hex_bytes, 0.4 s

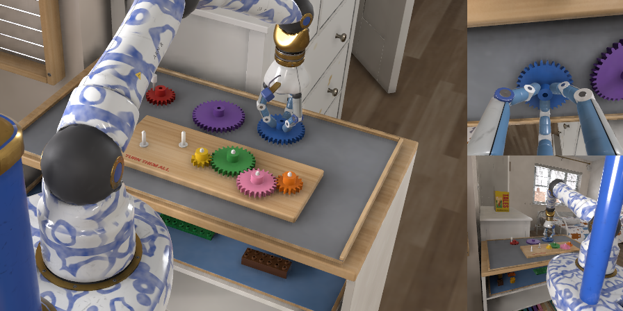R 148 930 1347, -1 100 0, -52 0 86, 17, tips 0 -17 146, 14 9 146, -14 8 146. Base. Camera 963, 3 61 80, 100 -5 0

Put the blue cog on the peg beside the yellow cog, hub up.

831804718800800800FC18008008008008008007FC80380F800800800
